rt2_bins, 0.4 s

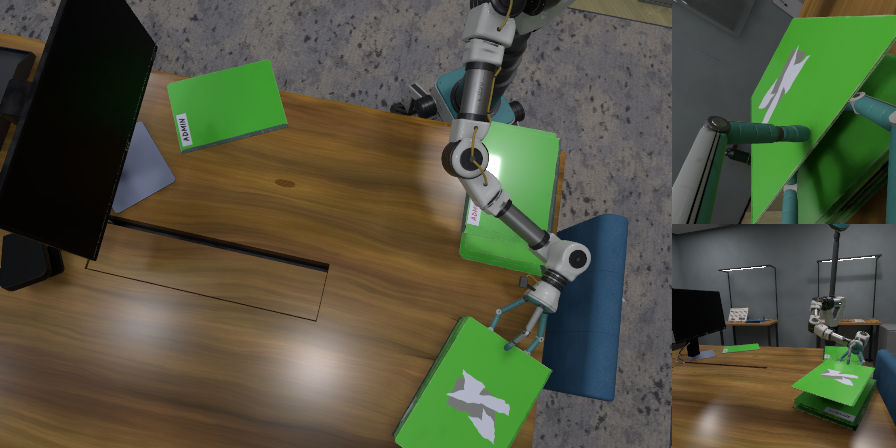R 830 -516 123, 51 -84 -20, -11 17 -98, 64, tips 0 23 183, 34 30 199, -35 30 200. Base. Camera 643 -912 1418, -22 11 -97, 42 91 1

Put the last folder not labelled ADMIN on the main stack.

0 127 130 121 129 129 130 162 128 128 128 128 128 128 128 128 128 128 128 128
